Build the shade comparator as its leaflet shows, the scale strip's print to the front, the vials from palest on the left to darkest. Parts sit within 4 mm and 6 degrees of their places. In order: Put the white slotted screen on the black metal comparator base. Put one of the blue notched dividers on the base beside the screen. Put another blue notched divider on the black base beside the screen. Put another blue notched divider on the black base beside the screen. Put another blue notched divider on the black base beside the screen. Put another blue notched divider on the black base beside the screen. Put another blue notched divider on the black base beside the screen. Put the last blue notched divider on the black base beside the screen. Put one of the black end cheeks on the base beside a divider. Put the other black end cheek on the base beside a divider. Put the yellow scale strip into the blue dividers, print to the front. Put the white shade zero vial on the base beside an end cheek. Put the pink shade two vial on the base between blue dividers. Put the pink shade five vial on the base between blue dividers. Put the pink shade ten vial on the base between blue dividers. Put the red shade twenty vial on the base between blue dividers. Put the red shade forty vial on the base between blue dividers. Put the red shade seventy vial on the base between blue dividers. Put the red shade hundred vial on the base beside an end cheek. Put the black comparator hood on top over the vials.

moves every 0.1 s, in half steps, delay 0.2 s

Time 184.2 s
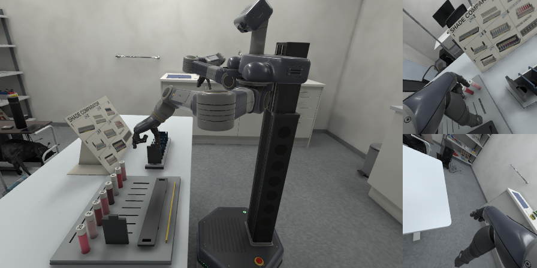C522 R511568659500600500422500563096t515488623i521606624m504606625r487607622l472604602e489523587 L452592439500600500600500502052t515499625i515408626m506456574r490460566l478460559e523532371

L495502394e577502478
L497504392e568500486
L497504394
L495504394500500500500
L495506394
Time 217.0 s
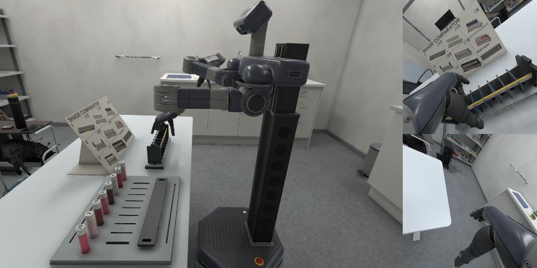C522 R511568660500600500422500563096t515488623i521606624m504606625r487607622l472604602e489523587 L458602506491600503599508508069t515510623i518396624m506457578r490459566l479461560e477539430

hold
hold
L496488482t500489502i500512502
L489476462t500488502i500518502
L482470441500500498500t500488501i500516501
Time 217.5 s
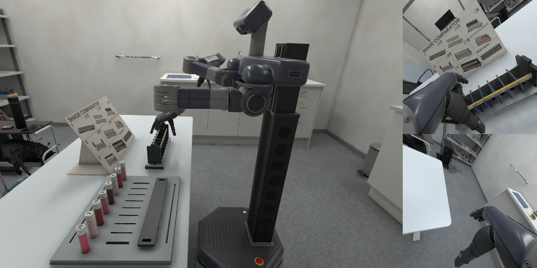C522 R511568660500600500422500563096t515488623i521606624m504606625r487607622l472604602e489523587 L458602505491600503599508508071t515512623i515395624m506456574r490459566l479461560e478538429

L476466427500502498500t500490500i500512500e522470423
L470470413498502498500t500491500i500511500e530468413
L469476403498502498500t500490500i500511500e541482407
L467484399500502498500t500490500i500505500e551490405
L465492397500502496500t500491500i500503500e559492408
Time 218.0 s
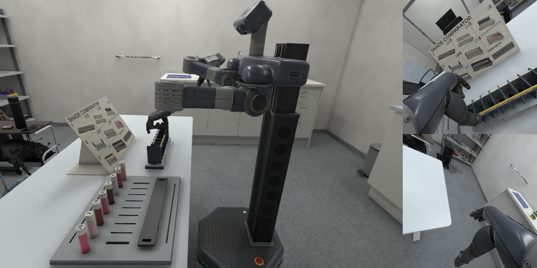C522 R511568660500600500422500563096t515488623i521606624m504606625r487607622l472604602e489523587 L451594486493600502600507507040t515493625i515420626m506456574r490459566l479461560e485532406

L465500397t500502500i500503500e560496420
L465504397498502498500t500499499i500508499m500500499r500500498l500499499e560500430
L467508397498502498500t500497500i500501500m499500500r500501500e560502440
L467510397500502498500t500495500i500498500m500500501e562506444
L465512397500502498500t500496500m500500501r500500501l501500500e555508455
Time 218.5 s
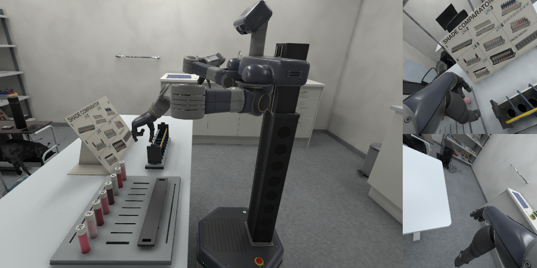C522 R511568660500600500422500563096t515488623i521606624m504606625r487607622l472604602e489523587 L442593458496600501600504505029t515486625i515428625m506457574r490459566l478461559e502531384

L467514399498500498500e547508465
L467516401498500498500e541512471
L469518405500502498500e537508477
L474520417500502498500
L478520433
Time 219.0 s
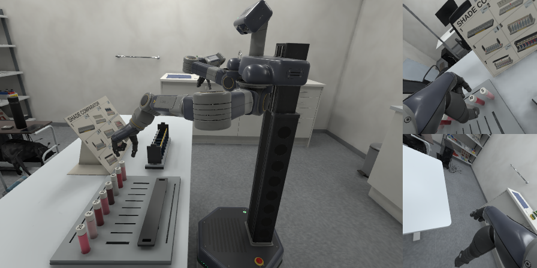C522 R511568660500600500422500563096t515488623i521606624m504606625r487607622l472604602e489523587 L432597430499600501600501504026t515482625i515425625m506457575r490460566l479461559e516533375

L485520458498500500500
L495520478
L500510492
L502502498500500500500
hold
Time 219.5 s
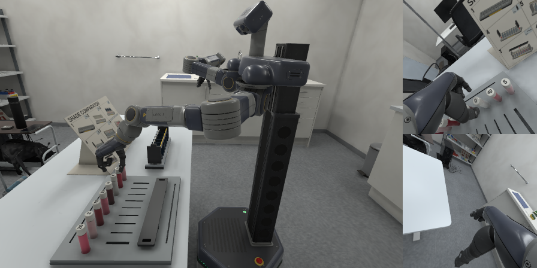C522 R511568659500600500422500563096t515488623i521606624m504606625r487607622l472604602e489523587 L427603417500600500600500503026t515482625i515425625m506457575r490460566l479461559e518537373

hold
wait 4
L500512502t500495500i500505500
L500524504
L502526502t500495500i500505500
L502520500t500495500i500505500
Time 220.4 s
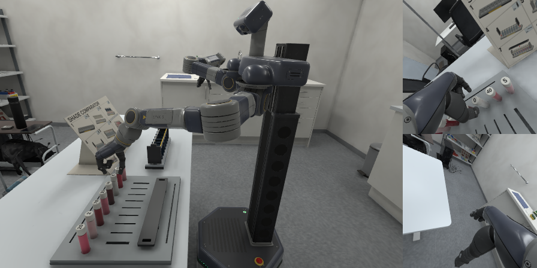C522 R511568659500600500422500563096t515488623i521606624m504606625r487607622l472604602e489523587 L427606417500600500600500503021t515478625i515428625m506457575r490460566l479461559e517538373

L502510498t500496500i500505500
L502502498t500495500i500505500
Lt500495500i500505500
Lt500495500i500505500
Lt500495500i500505500
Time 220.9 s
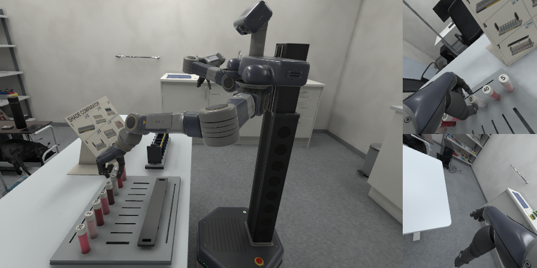C522 R511568659500600500422500563096t515488623i521606624m504606625r487607622l472604602e489523587 L427609417500600500600500503011t516472625i516435626m506457575r490460566l479461559e517540373

Lt500498499i500503499
Lt500494498i501506498m500500498r500500498l500500499
Lt500490497i501510497m500500497r500500497l500500497
Lm500500497r500500497
Lt501489497i501510497m500500497r500500497l501500497
Lm500500497r500500497
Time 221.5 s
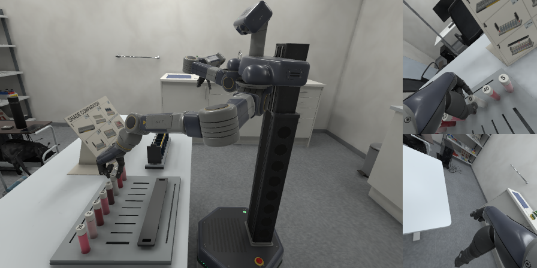C522 R511568659500600500422500563096t515488623i521606624m504606625r487607622l472604602e489523587 L427609417500600500600500503008t515470624i515438625m506456573r490460564l479460557e517540373

Lm500500497r500500497l501499498
L502496500m500500497r500500497l500500498
L502484500e498486502
L502466500m500500497r500499497l500500498e498474502
L502446500e502468500
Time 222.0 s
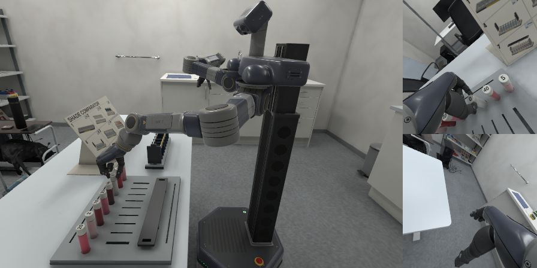C522 R511568659500600500422500563096t515488623i521606624m504606625r487607622l472604602e489523587 L427608417500600500600500503007t515470624i515438625m506456568r490460560l479460554e517539373

L504428502m500500497l500499498e504466500
L506412508m500500497r500499498e502454504
L511404520
L517408538e496476506
L525420555m500499499r499498499l500499500e486498508
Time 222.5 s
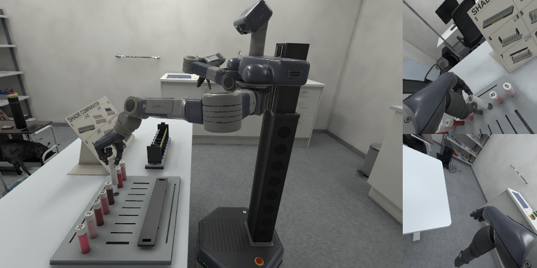C522 R511568659500600500422500563096t515488623i521606624m504606625r487607622l472604602e489523587 L428590419500600500600500503007t515470624i515438625m507456564r490459557l478459551e519528374

L532438571e474506513
L538454583e461516519
L542468593
L543478595
L543486597
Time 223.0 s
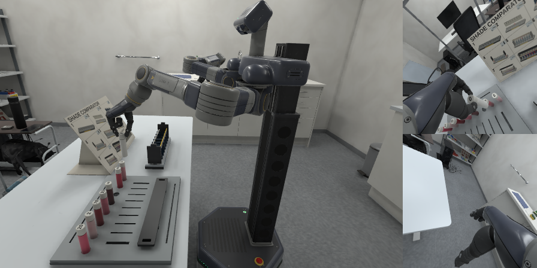C522 R511568659500600500422500563096t515488623i521606624m504606625r487607622l472604602e489523587 L436572438499600500600501503008t515470624i515438625m507455563r490457556l478458551e511528378

L543494597e449474549
L543504595502500498500e446480557
L542512593e446488559
L536526579e450498559
L530540563e459510549
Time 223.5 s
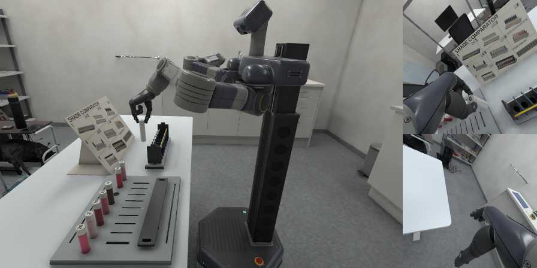C522 R511568660500600500422500563096t515488623i521606624m504606625r487607622l472604602e489523587 L447570465500600500600500503008t515470624i515438625m507455563r490457556l478458551e497523392

L521552541e471518533
L511556520
L506546506
L504532500
L502514500
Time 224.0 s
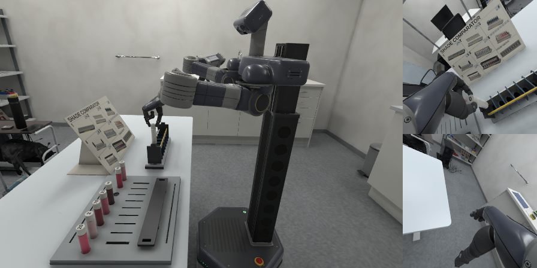C522 R511568660500600500422500563096t515488623i521606624m504606625r487607622l472604602e489523587 L453583478500600500600500503008t515470624i515438625m507455563r490457556l478458551e489528400

L502502498
L502498498
hold
hold
hold
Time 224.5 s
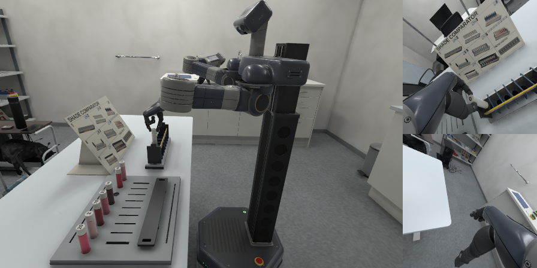C522 R511568660500600500422500563096t515488623i521606624m504606625r487607622l472604602e489523587 L453586479500600501600500503008t515470624i515438625m507455563r490457556l478458551e489529400

L502498496
hold
hold
hold
L502512496500500502500
L502524496502500504500
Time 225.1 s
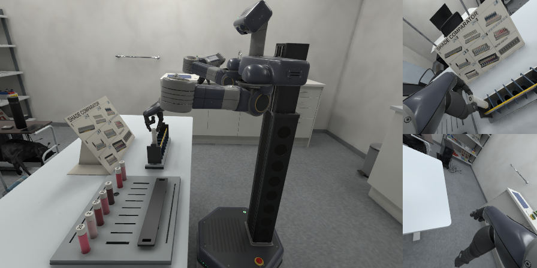C522 R511568660500600500422500563096t515488623i521606624m504606625r487607622l472604602e489523587 L453586478500600501600500503008t515470624i515438625m507455563r490457556l478458551e489529400

L504538498e498516500
L504548498
L502550498
L502546500
L502536498500500502500
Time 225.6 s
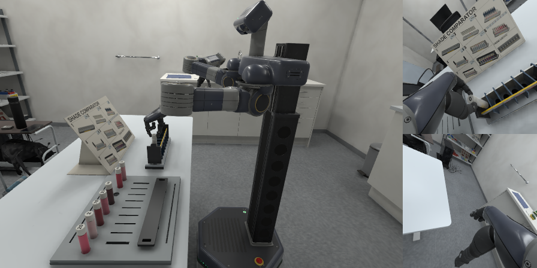C522 R511568660500600500422500563096t515488623i521606624m504606625r487607622l472604602e489523587 L453596478499600501600501503008t515470624i515438625m507455563r490457556l478458551e488535400

L502524498
L502510498
L502502498
hold
hold
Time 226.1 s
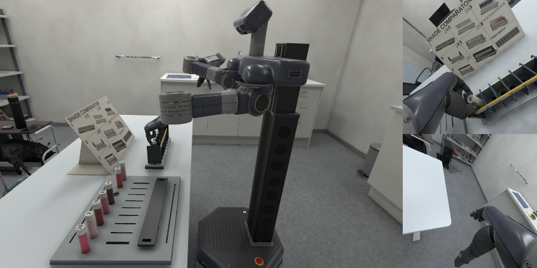C522 R511568660500600500422500563096t515488623i521606624m504606625r487607622l472604602e489523587 L453603478498600501600502503008t515470624i515438625m507455563r490457556l478458551e488538401

hold
L502500498e500496498
L502504498e498496504
L502504498
L502504498
L502506498
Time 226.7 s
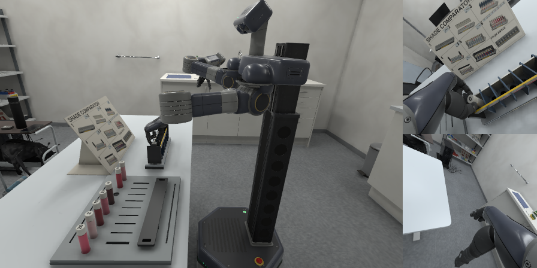C522 R511568660500600500422500563096t515488623i521606624m504606625r487607622l472604602e489522587 L453604478498600501600502503008t515470624i515438625m507455563r490457556l478458551e488538401

L500504498
L502506498
L502508500
L502508500
L502506498
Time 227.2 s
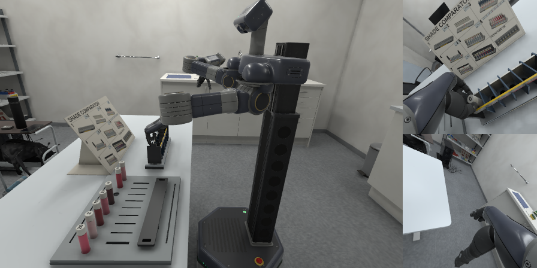C522 R511568660500600500422500563096t515488623i521606624m504606625r487607622l472604602e489523587 L453606478498600501600502503008t515470624i515438625m507455563r490457556l478458551e488539401

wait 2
Lt501492498i501507498
Lt500497499i500503499
Lt500501500i500499500
Lt500502500i500498500
Lt500503500i500497500
Lt500504500i500496500
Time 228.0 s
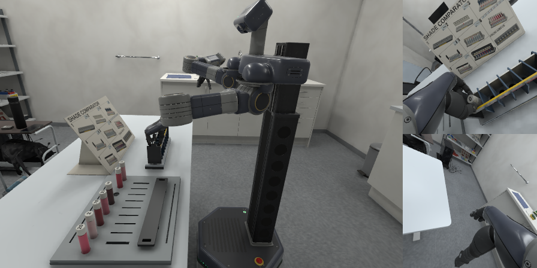C522 R511568660500600500422500563096t515488623i521606624m504606625r487607622l472604602e489523587 L453607478498600501600502503011t515471624i515436626m507455563r490457556l478458551e488540401

Lt500510500i500490500m500501505r500502504l501502502
Lm500501506r500501504l500501503
Lm500500506r500502507l500502506
Lm500500506r500500504l500500504
Li500499500m500500505r500500503
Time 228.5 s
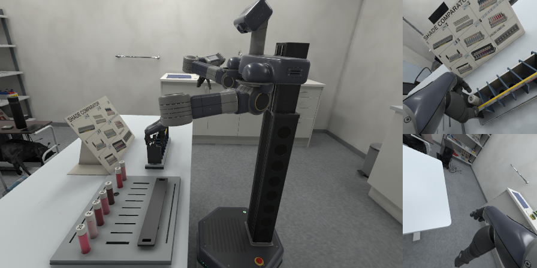C522 R511568660500600500422500563096t515488623i521606624m504606625r487607622l472604602e489523587 L453607478498600501600502503025t515481624i515426625m507456568r490459560l478460555e488540401

Lm500501504r500500502l501500502
Lr500500502l500500502
hold
L502498498r500500501l500500501
L502484498r500501501
L502468496
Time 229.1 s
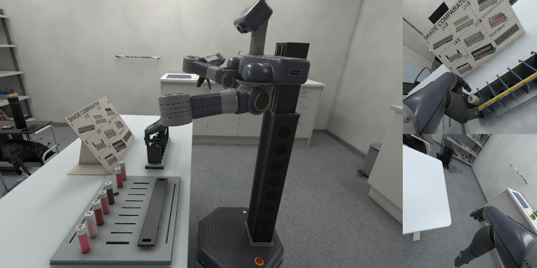C522 R511568660500600500422500563096t515488623i521606624m504606625r487607622l472604602e489523587 L453607478498600501600502503026t515482624i515425625m507457574r490459565l478460559e488540401

L500456488l501501500
L497450476e517468474
L491454452e531466459
L486462430500500498500e548474439
L482472411e562484430
